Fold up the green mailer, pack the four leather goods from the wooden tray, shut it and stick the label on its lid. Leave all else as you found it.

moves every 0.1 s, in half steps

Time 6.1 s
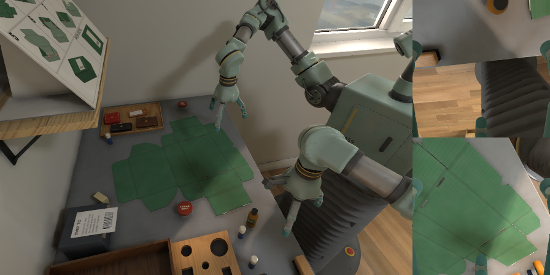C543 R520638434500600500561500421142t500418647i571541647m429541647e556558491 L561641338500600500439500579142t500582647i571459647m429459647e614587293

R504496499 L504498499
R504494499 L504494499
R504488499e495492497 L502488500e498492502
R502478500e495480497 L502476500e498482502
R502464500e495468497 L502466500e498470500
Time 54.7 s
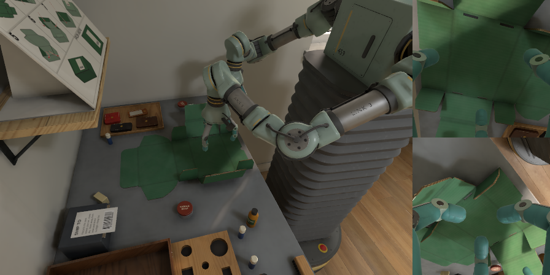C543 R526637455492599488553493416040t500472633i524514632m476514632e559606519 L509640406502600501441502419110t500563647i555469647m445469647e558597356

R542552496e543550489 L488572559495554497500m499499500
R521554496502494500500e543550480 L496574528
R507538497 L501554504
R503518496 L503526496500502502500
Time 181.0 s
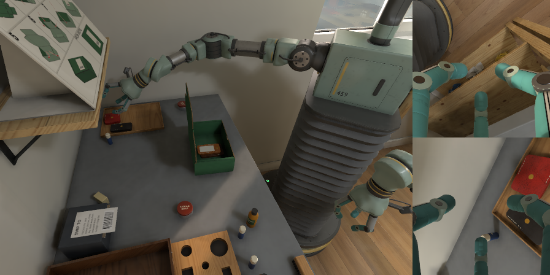C543 R404638454420559491559580507070t500457646i537522647m463521647e508592499 L616666342493600497511498401039t500528647i524486646m476486647e686631338

hold
R506522504498498502500t500501500i499499500m501500500
R508546505498496502500t500503500i496497499m504498499
R509566507500494500500t500500501i499499500m501500500
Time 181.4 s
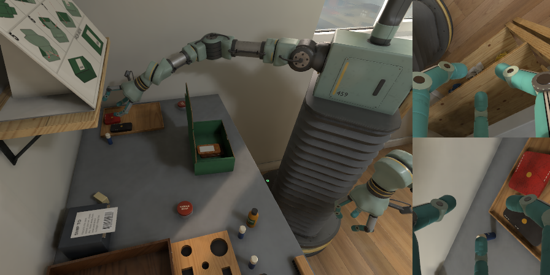C543 R404643454420559489558581508066t500458646i535520646m464520646e508593500 L616666342493600497511498401039t500528647i524486646m476486647e686630338

R509568507500494500500t500501500
R509570507t500499500
R508568505500496500500
R506560504
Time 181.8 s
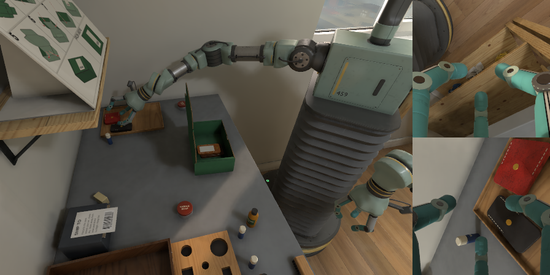C543 R404656455421559487559580509067t500458647i536521647m464521647e509601499 L616666342493600497511498401039t500528647i524486646m476486647e686631338

R506548502
R504534502
R504524502
R504512502
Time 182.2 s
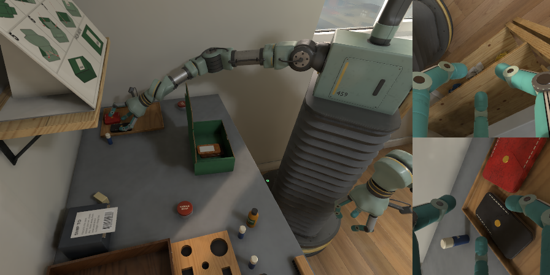C543 R404662454421559487559580510067t500457647i536521647m464521647e510607498 L616666342493600497511498401039t500528647i524486646m476486647e686631338

hold
R506498502
hold
hold
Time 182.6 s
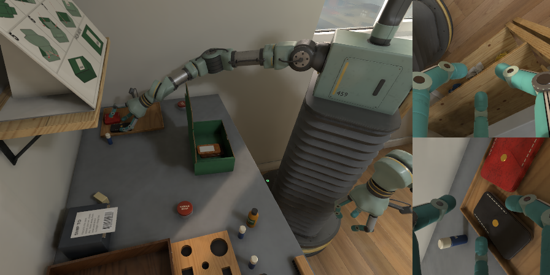C543 R405663454421559487559580510067t500457647i536521647m464521647e510608497 L616666342493600497511498401039t500528647i524486646m476486647e686631338

hold
R504498502
R504500502
R504502502
R504502502
R504502504
